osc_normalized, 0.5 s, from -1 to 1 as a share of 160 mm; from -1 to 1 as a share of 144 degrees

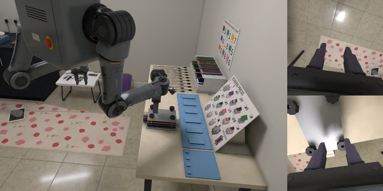R 396 -184 130, 0 0 -100, -84 -55 0, 45. L 245 292 188, 1 -1 -100, -65 76 -2, 44. Base. Camera -447 -761 828, 67 53 -52, 64 -77 3

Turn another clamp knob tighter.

[-0.137, 0.039, -0.003, 0.000, -0.001, 0.276, 0.05, 0.000, 0.000, 0.000, 0.000, 0.000, 0.000, 0.07, 0.000, 0.000, 0.000]
